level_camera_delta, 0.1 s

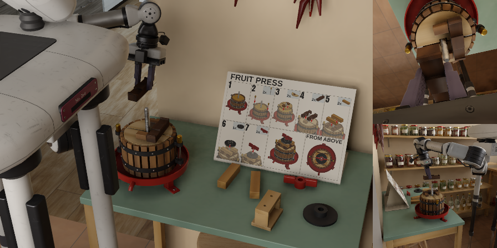R -152 804 1591, -13 97 -21, 92 4 -39, 29. Base. Camera 1113, -1 51 86, 100 3 0

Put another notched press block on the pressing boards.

R470538504498497497471 B500500500
